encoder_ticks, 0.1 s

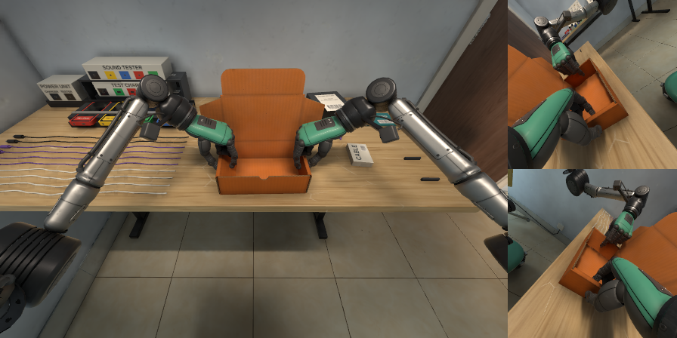R joints 67 38 -41 83 96 -84 -57, 564 -127 840, 0 13 -99, 1 99 13, 0, tips 15 37 123, 16 57 125, 7 45 62, -10 43 56, -22 42 51. L joints 62 24 -30 85 79 -92 -50, 562 79 844, 0 -9 -100, -3 100 -9, 12, tips 16 -29 124, 15 -67 126, 6 -45 62, -10 -43 56, -22 -42 51. Torso joints 155. Base. Head 0 31. Camera 195 0 1196, 71 0 -71, 0 -100 0
2815,2475,1577,2994,3140,1088,1396,0,15,37,123,16,57,125,7,45,62,-10,43,56,-22,42,51,2755,2323,1702,3021,2943,1000,1478,12,16,-29,124,15,-67,126,6,-45,62,-10,-43,56,-22,-42,51,155,0,0,2048,2049,2401

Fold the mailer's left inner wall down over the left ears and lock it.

2814,2473,1576,2990,3139,1089,1394,0,16,45,120,17,49,121,7,45,63,-11,43,57,-22,42,51,2784,2314,1667,3017,2909,980,1503,14,16,-28,124,15,-68,126,6,-45,63,-10,-43,57,-22,-42,52,155,0,0,2048,2049,2401
